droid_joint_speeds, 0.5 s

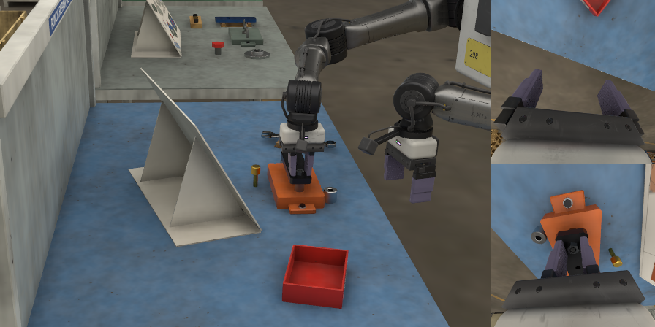R joints 77 8 -91 72 78 -83 -14, 569 23 86, 0 0 -100, 98 -19 0, 25. L joints 72 64 -71 106 83 -95 41, 491 369 191, 0 0 -100, 0 -100 0, 94. Torso joints 384. Base. Camera 1174 1531 787, -27 -88 -39, -96 29 2

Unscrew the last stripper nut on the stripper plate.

[-0.07, 0.00, 0.11, -0.01, -0.10, -0.07, 2.16, 0.73, 0.00, 0.00, 0.00, 0.00, 0.00, 0.00, 0.00, 0.00, 0.001, 0.000, 0.000, 0.000]
